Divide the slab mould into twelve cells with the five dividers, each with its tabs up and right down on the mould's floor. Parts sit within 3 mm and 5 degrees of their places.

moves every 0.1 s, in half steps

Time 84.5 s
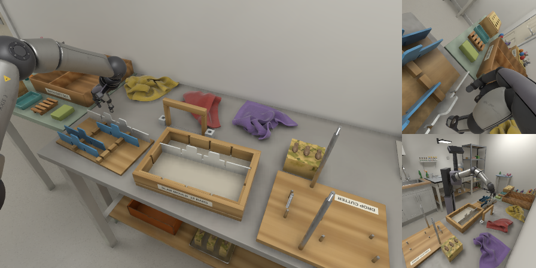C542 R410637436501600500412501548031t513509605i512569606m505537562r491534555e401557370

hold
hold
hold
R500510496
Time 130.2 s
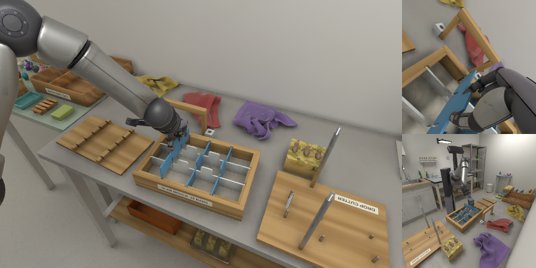C542 R480633386497600495536505593020t512516604i512560605m506538553r491537547e426534350

R500506504502500499500
R499504503505500497500
R499506498508500498500
R497506495508500498500e516498488
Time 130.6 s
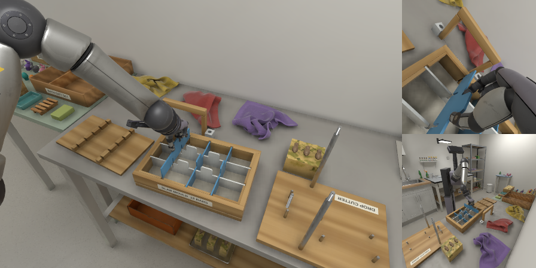C542 R480634387498600497536503593020t512515604i512559605m506538553r491537547e428534350

R496506493508500498500
R496506493
R497504495
hold
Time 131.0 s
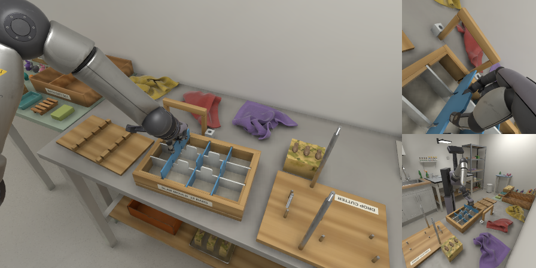C542 R480635386499600501536499593020t512515604i512559605m506538553r491537547e429534349

R496502498
R497500499
hold
hold
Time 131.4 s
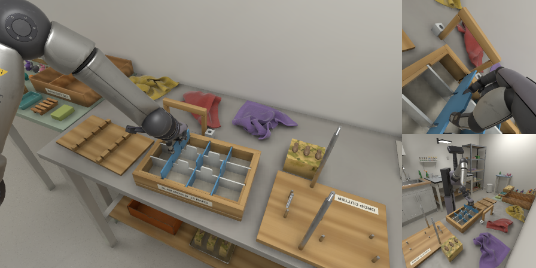C542 R479636386499600501536499593020t512515604i512559605m506538553r491537547e429534349

R499508498
R499518498
R499528498501500502500
R500530500
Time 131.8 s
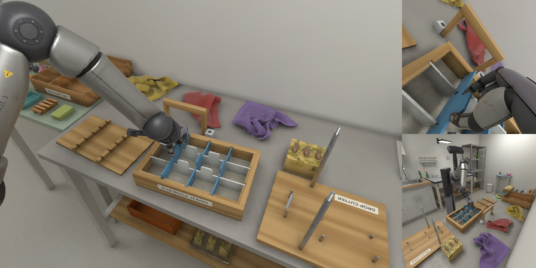C542 R480639386499600501536499593020t512515604i512559605m506538553r491537547e431536350

R500530500
R497526499t500508499i501493498
R497518499t500503500i500498500
R497510499503502501500t500499500i500501500
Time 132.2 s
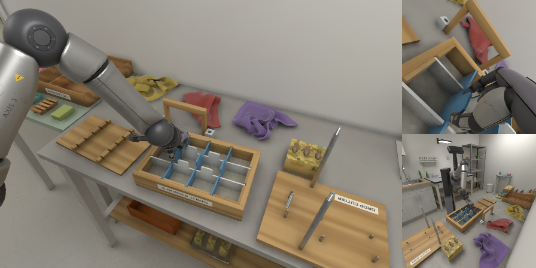C542 R480644386499600501536499593021t512515604i512560606m506538553r491537547e433539352

R499504498t500498500i500502500
Rt500497500i500503500
R499500498500500500500t500496500i500504500
Rt500494500i500508500m500499504r500499504
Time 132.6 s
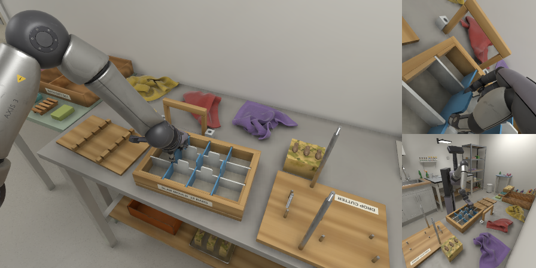C542 R480644386498600502537499593027t512511604i512564606m506538553r491537547e434540352

Rt500497500m500500505
Rt501498500m500500505r500499504
R497496499t501500500m500500505r500499504
R497484499m500499504r500499504
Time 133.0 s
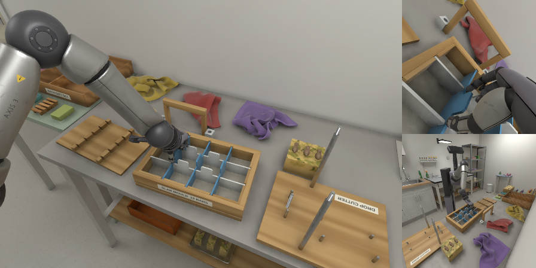C542 R480644386498600502537499593032t512509604i512570605m506537560r491535552e434540352

R497468499m500499504r500499504
R496442498
R492420495
R482400490
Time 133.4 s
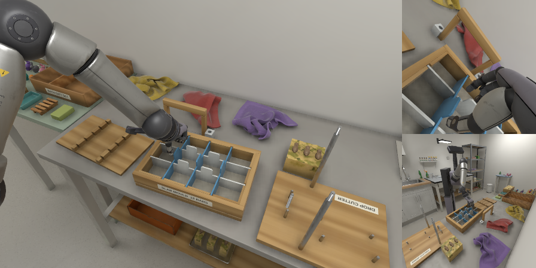C542 R479634386498600502537499593031t513509604i512570605m506536563r491534555e430534349

R472390484
R463392478
R460404477e407462481
R464426480e419478493
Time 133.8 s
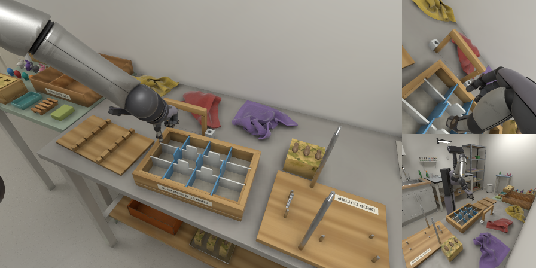C542 R473616382498600503537498593031t513509604i512570605m506536563r491534555e417524342

R473448486
R484472493
hold
R497496499
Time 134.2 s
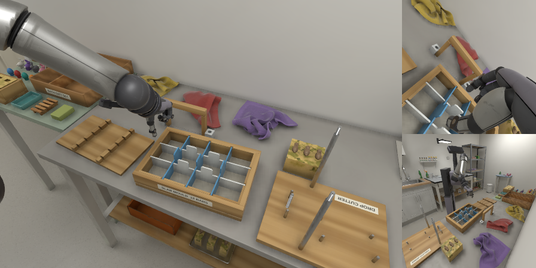C542 R471612381498600502537499593031t513509604i512570605m506536563r491534555e409523342

hold
hold
hold
hold
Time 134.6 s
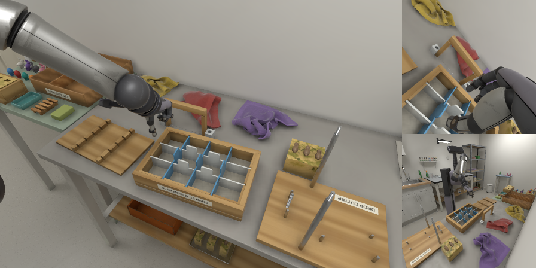C542 R471611381498600502537499593031t513509604i512570605m506536563r491534555e409523342

hold
hold
hold
hold
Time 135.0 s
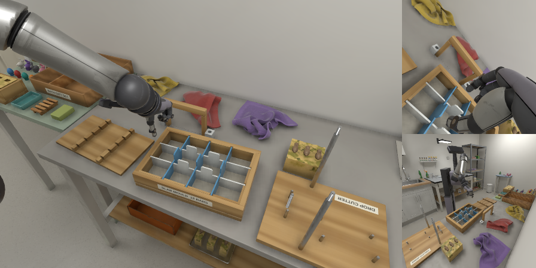C542 R471611381498600502537499593031t513509604i512570605m506536563r491534555e409523342

hold
hold
hold
hold
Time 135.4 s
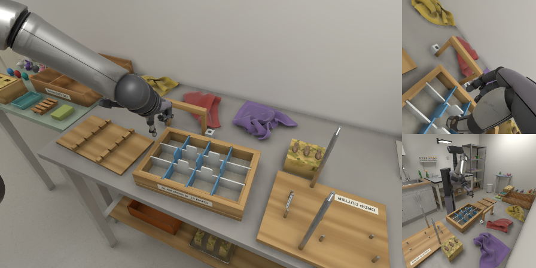C542 R471611381498600502537499593031t513509604i512570605m506536563r491534555e409523342

done
